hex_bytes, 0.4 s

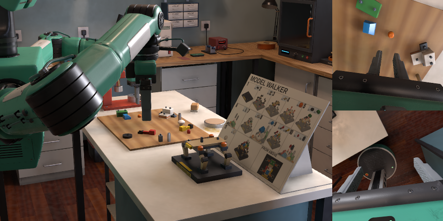R -51 314 1086, 0 100 0, 7 0 -100, 110. L -111 535 1963, 0 100 -1, 88 1 47, 25. Base. Camera 1425, 0 28 96, 100 1 0

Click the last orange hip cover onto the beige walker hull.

80080080080080080000094D81E9AE800800800C68800800800
